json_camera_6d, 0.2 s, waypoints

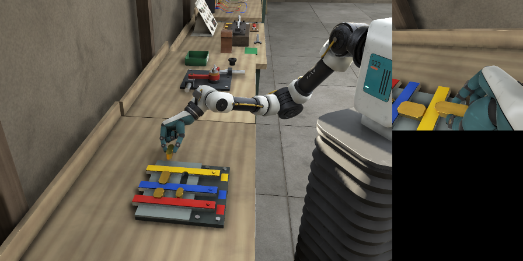R -88 61 1197, -10 97 -23, -99 -7 15, 7, tips 15 30 124, 16 60 126, 7 45 63, -10 43 56, -22 42 51. Base. Camera 723, -1 -87 -50
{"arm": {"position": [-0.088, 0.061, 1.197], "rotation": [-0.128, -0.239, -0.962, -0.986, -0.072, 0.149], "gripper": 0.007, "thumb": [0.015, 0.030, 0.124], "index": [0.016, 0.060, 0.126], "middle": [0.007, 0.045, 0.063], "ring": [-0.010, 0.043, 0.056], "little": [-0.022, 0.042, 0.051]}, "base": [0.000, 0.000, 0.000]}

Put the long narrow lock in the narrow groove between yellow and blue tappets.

{"arm": {"position": [-0.064, 0.085, 1.154], "rotation": [-0.122, -0.239, -0.963, -0.988, -0.067, 0.142], "gripper": 0.000, "thumb": [0.017, 0.048, 0.118], "index": [0.019, 0.042, 0.119], "middle": [0.007, 0.045, 0.063], "ring": [-0.011, 0.043, 0.056], "little": [-0.021, 0.041, 0.051]}, "base": [0.000, 0.000, 0.000]}
